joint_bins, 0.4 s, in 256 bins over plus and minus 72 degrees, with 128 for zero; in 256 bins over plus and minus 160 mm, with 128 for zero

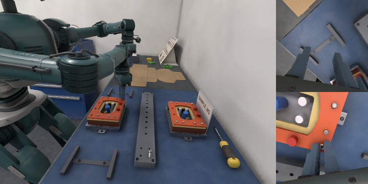R joints 84 3 -89 86 -95 90 55, 410 73 873, 0 0 -100, -48 88 0, 9. L joints 102 64 -91 113 -81 97 -93, 407 284 977, 0 0 -100, 60 -80 0, 42. Torso joints 338. Base. Camera 519 -551 1202, -5 90 -43, 100 7 4

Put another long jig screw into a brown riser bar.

127 128 129 129 127 129 212 0 128 128 128 128 128 128 128 97 128 128 128 128
